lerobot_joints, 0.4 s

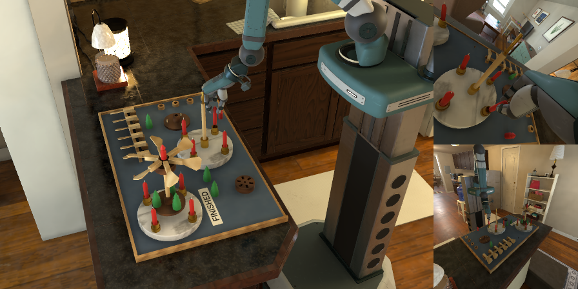R joints 32 40 135 -33 0, 432 -210 1044, 0 0 -100, 85 -52 0, 1, tips 15 35 124, 16 56 126, 7 45 63. Torso joints 885. Base. Camera 955 994 2008, -31 -70 -65, -91 41 -1
{"j1.pos": 31.5, "j2.pos": 40.4, "j3.pos": 135.2, "j4.pos": -32.7, "j5.pos": 0.1, "grip.pos": 1, "thumb_x.pos": 14.9, "thumb_y.pos": 34.7, "thumb_z.pos": 124.3, "index_x.pos": 15.9, "index_y.pos": 56.3, "index_z.pos": 125.7, "middle_x.pos": 6.6, "middle_y.pos": 45.3, "middle_z.pos": 62.6, "t1.pos": 884.9, "forward.pos": 0.0, "left.pos": 0.0, "turn_left.pos": 0.0}

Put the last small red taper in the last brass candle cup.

{"j1.pos": 31.5, "j2.pos": 41.1, "j3.pos": 135.0, "j4.pos": -33.1, "j5.pos": -0.2, "grip.pos": 0, "thumb_x.pos": 17.1, "thumb_y.pos": 51.4, "thumb_z.pos": 117.8, "index_x.pos": 18.9, "index_y.pos": 38.5, "index_z.pos": 118.6, "middle_x.pos": 6.6, "middle_y.pos": 45.3, "middle_z.pos": 62.4, "t1.pos": 884.9, "forward.pos": 0.0, "left.pos": 0.0, "turn_left.pos": 0.0}
